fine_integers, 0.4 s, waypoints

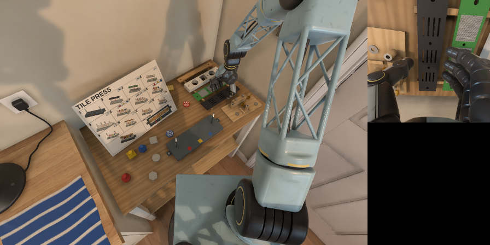R 700 -3 863, 0 0 -100, 79 61 1, 63, tips 0 -44 176, 30 42 178, 0 42 178, -30 42 178. Base. Head 1 59. Camera 8 205 1646, 52 1 -85, 2 -100 0
69959,-252,86338,13798,28202,81,6310,0,-4423,17585,3034,4217,17805,0,4217,17805,-3034,4217,17805,0,0,0,226,10243

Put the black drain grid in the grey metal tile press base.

69909,-160,82772,13938,28178,203,6362,0,-4515,17602,3034,4253,17807,0,4253,17807,-3034,4253,17807,-2,0,-1,225,10242
